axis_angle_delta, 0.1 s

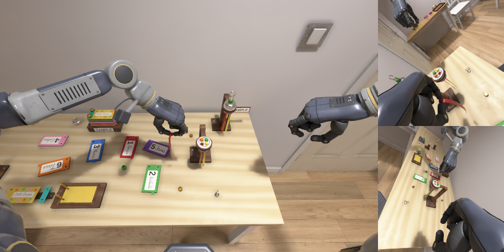R 380 -300 296, 0 1 -100, 42 91 1, 6, tips 18 32 106, 18 62 108, 7 43 74, -10 40 66, -21 39 60. L 454 52 213, 1 0 -100, 8 100 0, 0, tips 17 -35 106, 18 -57 108, 7 -44 67, -10 -41 60, -22 -41 55. Base. Head 0 49. Camera 111 -1 659, 65 0 -76, 0 -100 0

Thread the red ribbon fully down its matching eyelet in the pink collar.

right position: 0.0 0.0 -0.1; gripper: 0.6; thumb: 0.0 0.0 0.0; index: 0.0 0.0 0.0; middle: 0.0 0.0 0.0; ring: 0.0 0.0 0.0; little: 0.0 0.0 0.0
left position: 0.0 -0.1 5.2; rotation: 0.08 0.28 0.96 1.0; gripper: 0.1; thumb: 0.0 -0.3 -0.1; index: 0.0 0.3 -0.1; middle: 0.0 -0.1 0.0; ring: 0.0 0.0 -0.1; little: 0.0 0.0 0.0
base: 0.0 0.0 0.0
